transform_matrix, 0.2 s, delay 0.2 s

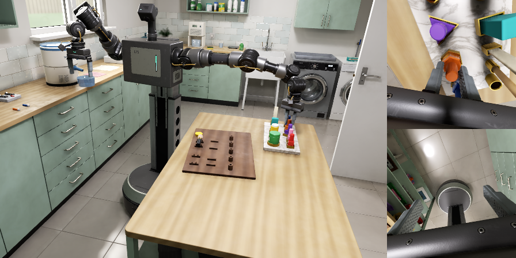R 585 -93 324, 0 0 -100, 0 -100 0, 110. L 108 907 80, 0 0 -100, -31 -95 0, 28. Base. Camera 1685 992 665, -85 -35 -40, -40 92 3
right matrix: 1.000 0.000 0.000 0.585 0.000 -1.000 -0.001 -0.093 0.000 0.001 -1.000 0.324; gripper: 0.110
left matrix: 0.950 -0.313 0.002 0.108 -0.313 -0.950 -0.004 0.907 0.003 0.003 -1.000 0.080; gripper: 0.028
base: 0.000 0.000 0.000

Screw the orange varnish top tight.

right matrix: 1.000 -0.001 -0.001 0.585 -0.001 -1.000 0.000 -0.093 -0.001 0.000 -1.000 0.324
left matrix: 0.809 0.587 -0.001 0.108 0.587 -0.809 0.002 0.907 0.000 -0.002 -1.000 0.080
